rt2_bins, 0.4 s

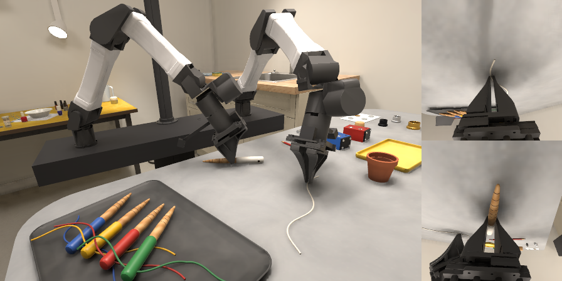R 335 81 14, 27 47 -84, -87 49 0, 15. L 533 184 14, 18 -39 -90, 91 41 0, 6. Camera 899 -231 312, -86 38 -34, 43 90 -6

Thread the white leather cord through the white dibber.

0 128 128 128 128 128 128 221 128 128 128 128 128 128 255
